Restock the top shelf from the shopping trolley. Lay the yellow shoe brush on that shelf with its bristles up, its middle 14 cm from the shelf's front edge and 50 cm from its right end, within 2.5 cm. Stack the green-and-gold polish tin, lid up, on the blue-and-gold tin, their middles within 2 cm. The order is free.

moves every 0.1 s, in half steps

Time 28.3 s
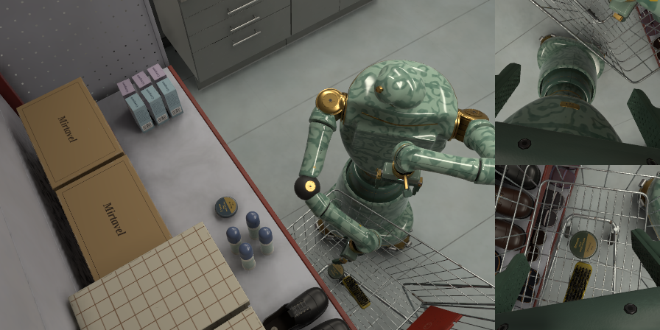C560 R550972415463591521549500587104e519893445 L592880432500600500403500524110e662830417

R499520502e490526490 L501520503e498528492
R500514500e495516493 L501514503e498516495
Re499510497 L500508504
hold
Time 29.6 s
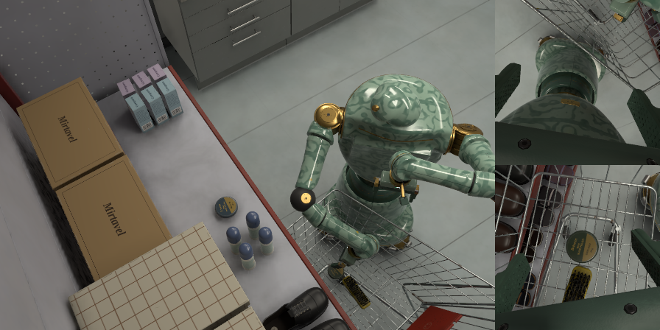C560 R550985415463591521549500587104e515906440 L591893432500600500403500524110e661842413

R500500500 L502502505
hold
hold
R502502501
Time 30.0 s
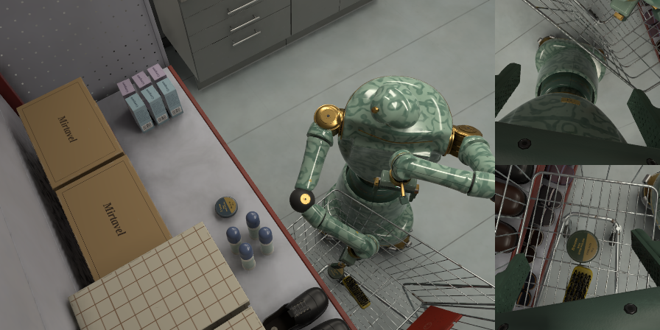C560 R550985415463591521549500587104e515906440 L592893432500600500403500524110e661843413

hold
R503522499
R506556494
R508584489
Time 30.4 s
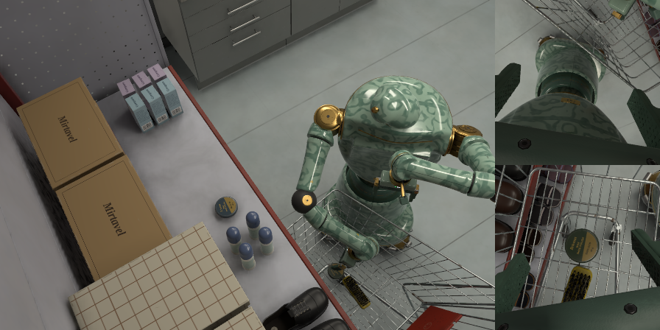C560 R550990414463590521549500587104e517910440 L592893432500600500403500524110e661843413

R511598488
R510594490 L499498502499500502500
R507584490
R506556494 L502500501
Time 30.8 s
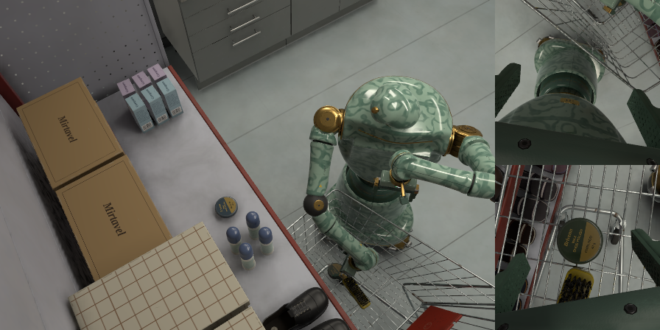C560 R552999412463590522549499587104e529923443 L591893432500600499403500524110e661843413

R504524497
hold
L499500502
hold
hold
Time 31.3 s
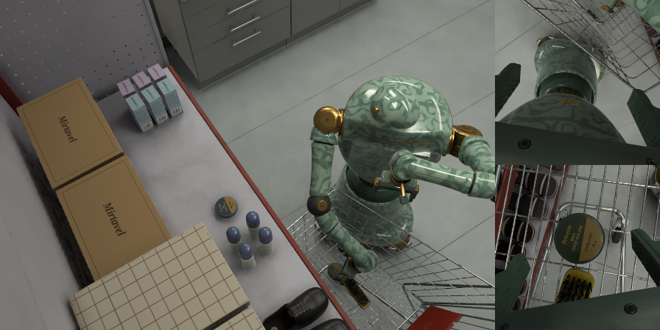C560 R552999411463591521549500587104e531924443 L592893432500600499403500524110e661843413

hold
R498500499
hold
hold
hold
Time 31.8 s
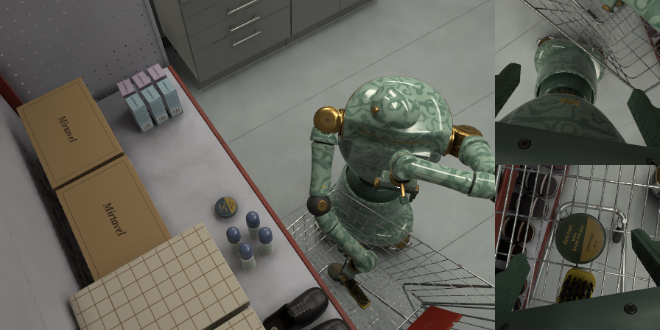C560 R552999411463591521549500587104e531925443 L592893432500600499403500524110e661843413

R502498501e503492495
Re507478488
R502500501e511470483
Re514468483
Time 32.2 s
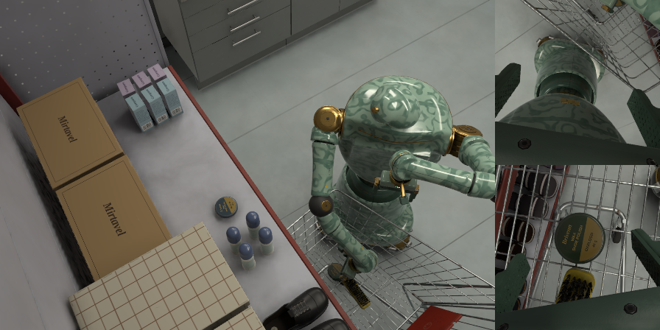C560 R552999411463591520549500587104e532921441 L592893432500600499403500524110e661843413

Re517468482
Re518470484
R499498502
hold
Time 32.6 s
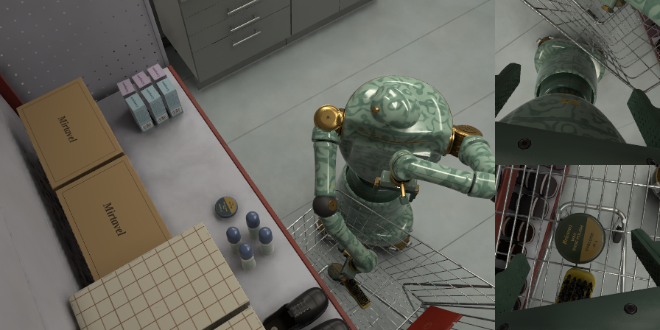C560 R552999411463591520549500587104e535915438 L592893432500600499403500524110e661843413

Re504496497
hold
hold
R502530501500490500494e509530512
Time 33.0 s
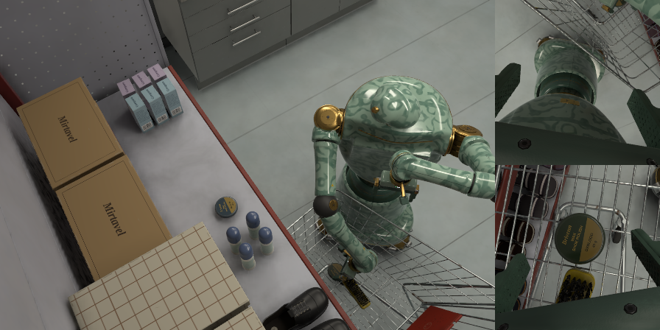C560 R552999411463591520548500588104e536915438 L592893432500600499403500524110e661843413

R501562503501482498500e521560529
R493570505500482500500e522564535
R487564507498484499500e523554533
R486552509e521540528
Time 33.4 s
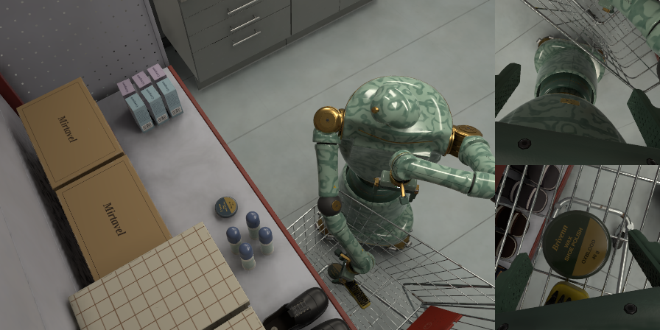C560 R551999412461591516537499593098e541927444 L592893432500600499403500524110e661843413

R485536506e516528520
R492518502e510516510
R499506502e504506502
Re500502500
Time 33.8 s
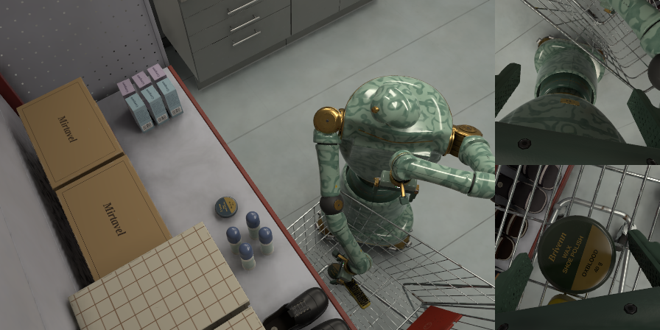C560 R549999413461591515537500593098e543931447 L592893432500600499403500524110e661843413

R500500500500500500460
R500498500500500500460
R499498502500500500460
R497500501500500500460
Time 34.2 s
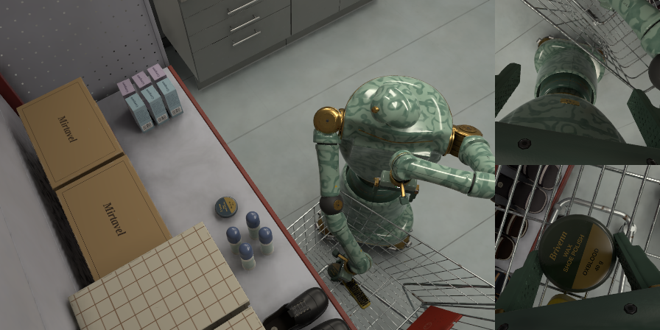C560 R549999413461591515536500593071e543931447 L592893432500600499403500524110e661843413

R500500500500500500490
R500500500500500500490
R500500500500500500490
hold
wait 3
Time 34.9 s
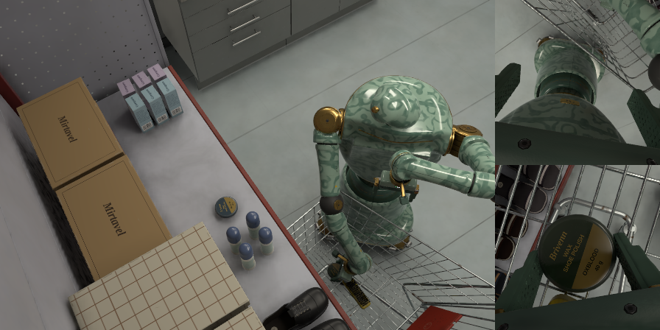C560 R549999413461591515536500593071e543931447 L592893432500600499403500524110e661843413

R504472500
R508440498499498502500
R506412494500488500500
R503398495502476501500
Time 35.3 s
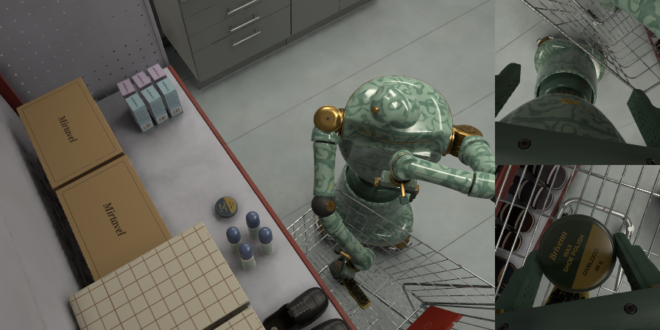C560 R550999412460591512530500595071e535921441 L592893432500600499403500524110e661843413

R496392495502468501500
R489390494502464501500
R482390495502462501500
R478394495501462503500
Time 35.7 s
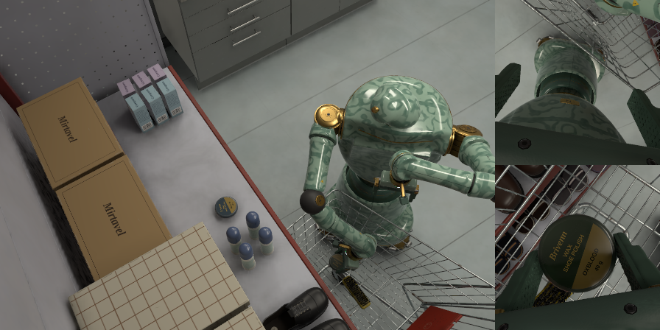C560 R548995410458591501503500600071e523901436 L592893432500600499403500524110e661843413

R475394496499464502500
R472396496500464500500
R468396496502462501500
R466396495501462503500e458400523
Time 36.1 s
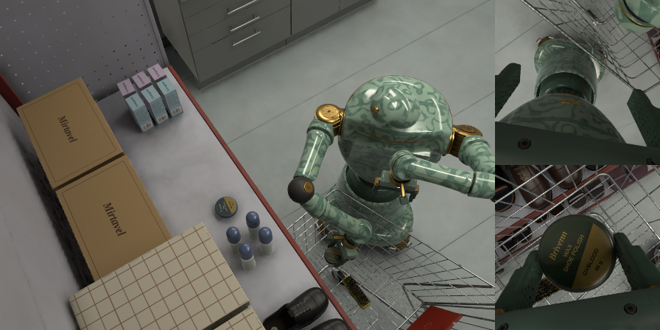C560 R543975410460591491478500598071e513880437 L592893432500600500403500524110e661843413

R466396495501462503500
R467398498501464503500
R467396498500464500500
R470396497500462500500
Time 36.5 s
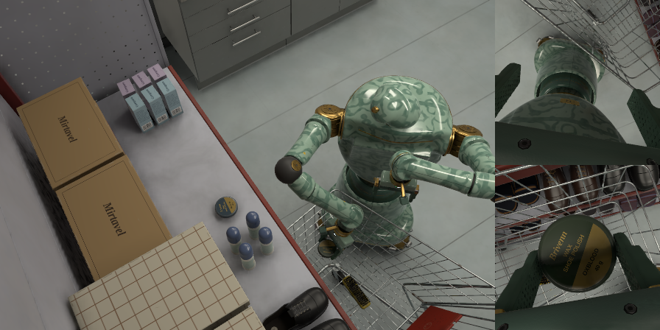C560 R535953409464591479451500587071e503861446 L592893432500600500403500524110e661843413

R472396496501462503500
R475398496501464503500
R479408498500468500500e473444563
R483424498500474500500e477456556
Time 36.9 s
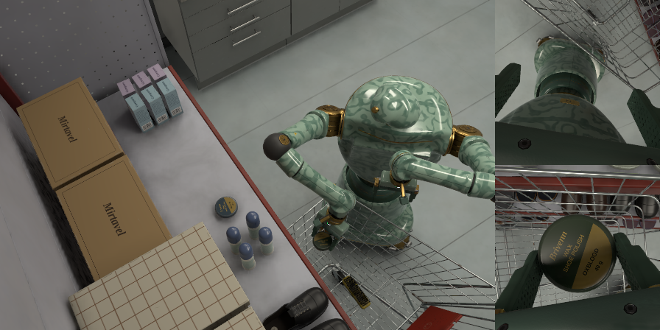C560 R530931408471591470429500570071e494846460 L592893432500600500403500524110e661843413

R491456500499486502500
hold
R500498500500498500500
hold
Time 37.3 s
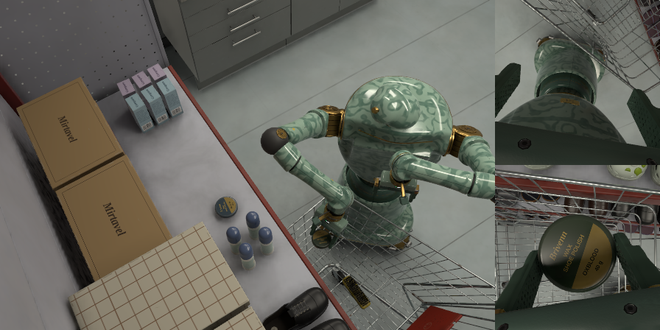C560 R529925408473591468424500565071e492844465 L592893432500600499403500524110e661843413

hold
R502498501 L501498503
R502486501e491508500 L501488503e501486507
R501468503e482510504 L503470504498500499500e504468514
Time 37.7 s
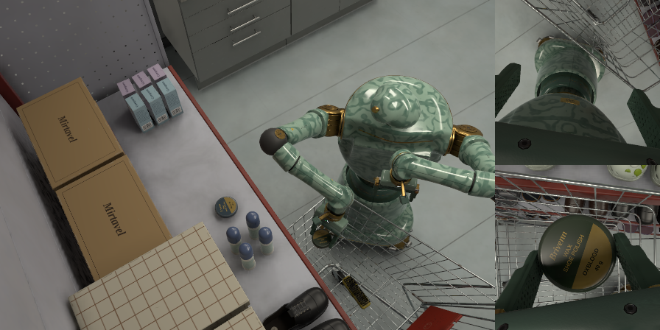C560 R529923407473591468424500565071e491844465 L592891432500600499403500524110e661842413

R501454503497502501500e481504506 L502456505e504456518
R501448503e485498506 L500450504e505452521
R502454501500500500500e489496508 L500454500e504456518
R500464500e493496505 L501462498e504462514
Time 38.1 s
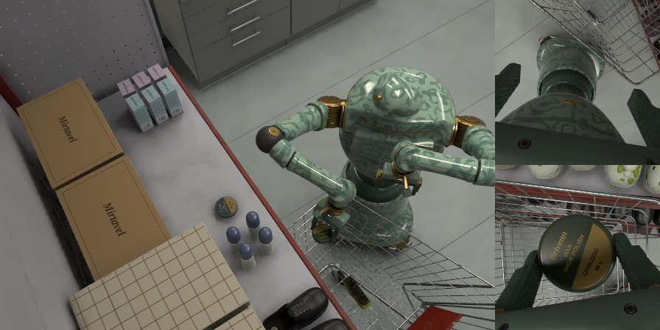C560 R529913408472591468425500566071e488844466 L592881433500600499403500524110e662832417

R499470497e494498503 L498470499e503464511
Re496508500 L498484499e502476505
L501496498502500501500e504492502
Le503502499
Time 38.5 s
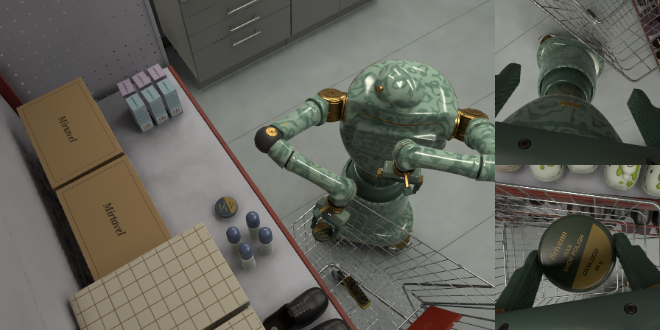C560 R529911408472591468425500566071e487845466 L592878432500600500403500524110e662827419

L500498500500500500500
R502494501500500500500
R501496503
hold
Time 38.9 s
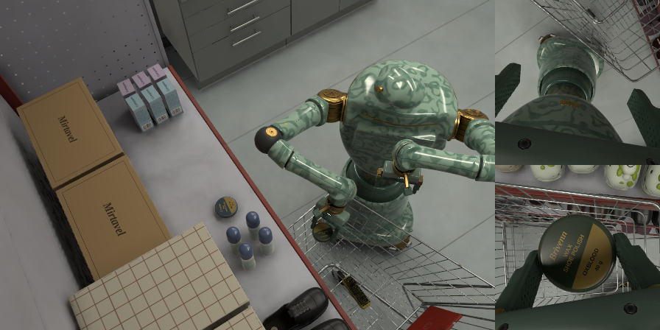C560 R529910408472591468425500566071e487845466 L592878433500600499403500524110e662827419

hold
R491480504500496500500
R477450508500490500500
R468424512503484499500
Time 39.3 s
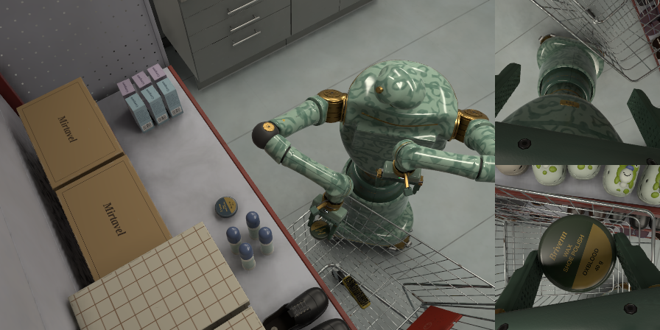C560 R526903408474591467421500561071e485843470 L592878432500600500403500524110e662827419

R466410516503480499500
R470404518500480500500
R472404519500480500500
R472402519502478501500
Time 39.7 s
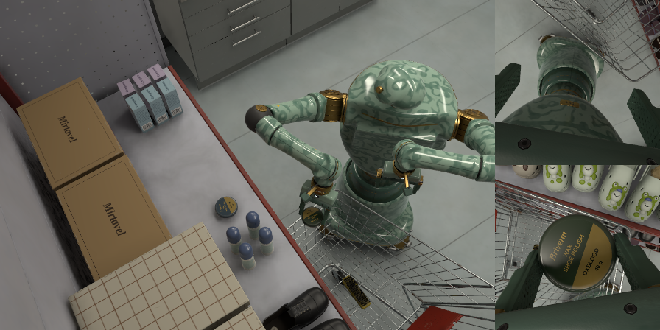C560 R519882412481591464412501548071e480837483 L592878432500600500403500524110e662827419

R469404520502478501500
R467406519502478501500
R465406518500476500500
R461406513499476502500
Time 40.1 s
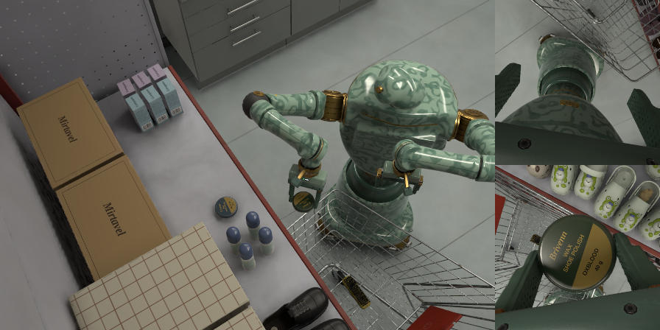C560 R511861416488591461405501531071e478832493 L592878432500600500403500524110e662827419

R454410509501474503500
R445418500501472503500
R434426492499472502500
R424440481497472501500
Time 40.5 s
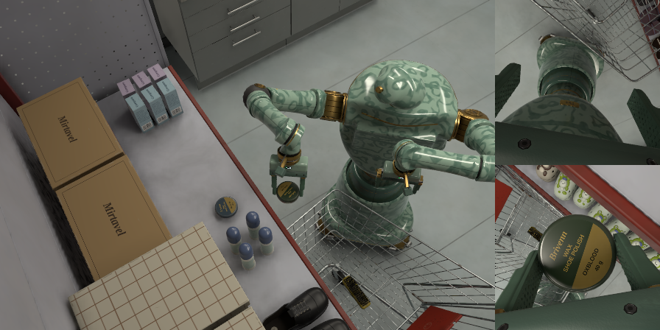C560 R498844415496591459401501511071e479828498 L592878432500600499403500524110e662827419

R418456471497472501500
R424462473499474502500
R436462479499476502500
R460470490499484502500
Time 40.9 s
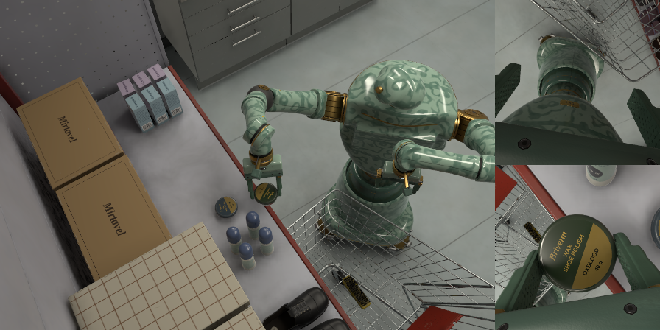C560 R482836410505591458400501492071e482825494 L591878432500600499403500524110e662827419

R486486497499494502500
R498496499
R500498500499500502500
hold
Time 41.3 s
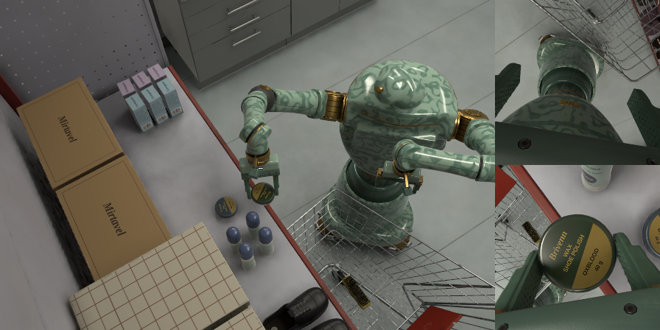C560 R481835410504591458400500490071e483824493 L592878432500600499403500524110e662827419

R489500499500510500500
R470504497500524500500
R456504497500534500500
R452500497500536500500 L500500500
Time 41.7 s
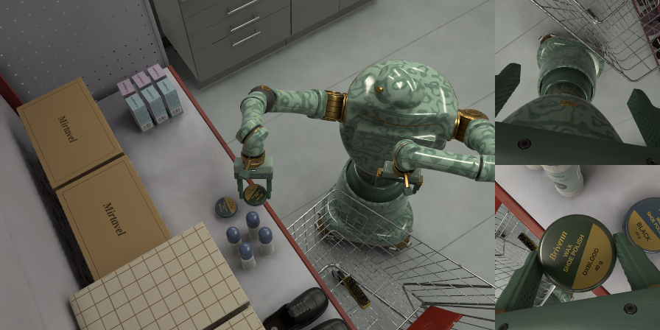C560 R474836409496591458400500510071e483824493 L591878432500600499403500524110e662827419

R452498497499538502500
R454498496499538502500
R454498498500536500500
R454496498500536500500
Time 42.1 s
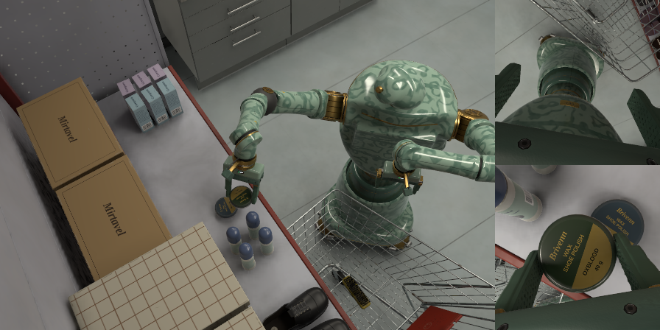C560 R463835408485591461407500537071e485823490 L591878432500600499403500524110e662827419

R454498498499536502500
R454502496499536502500
R456510497500536500500
R462520498500536500500
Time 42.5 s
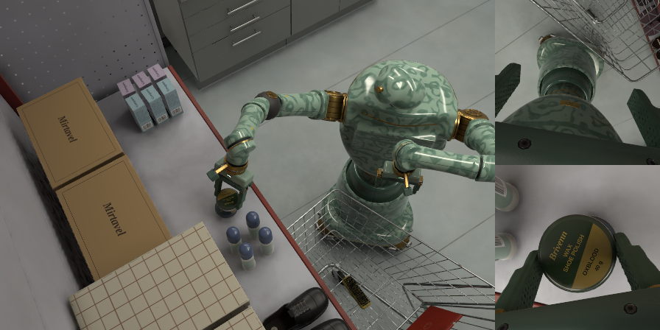C560 R453837408474591467421500562071e487823485 L592878432500600499403500524110e662827419

R474532502499530502500
R489542503499516502500
R498540504
R502530501
